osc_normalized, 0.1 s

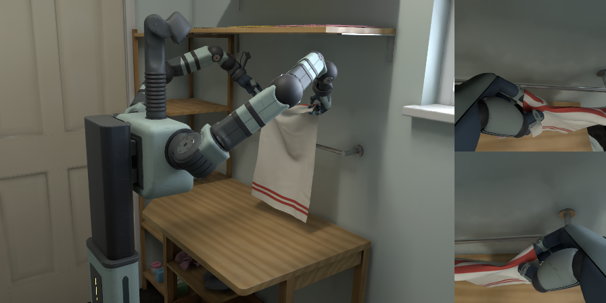R 593 -119 492, -8 84 -53, 85 -22 -47, 0, tips 12 40 101, 17 47 104, 4 48 104, -11 44 102. L 591 154 498, -9 -84 -53, -85 -21 48, 0, tips 14 -40 102, 18 -49 106, 3 -38 103, -10 -38 102. Base. Camera -530 -1229 726, 55 80 -25, 82 -57 1

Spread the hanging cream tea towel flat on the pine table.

[0.045, 0.001, -0.012, 0.000, 0.000, 0.000, 1.00, 0.000, 0.000, 0.000, 0.000, 0.000, 0.000, 0.000, 0.000, 0.000, 0.000, 0.000, 0.000, 0.050, 0.000, -0.006, 0.002, -0.012, -0.003, 1.00, 0.000, 0.000, 0.000, 0.000, 0.000, 0.000, 0.000, 0.000, 0.000, 0.000, 0.000, 0.000, 0.000, 0.000, 0.000]
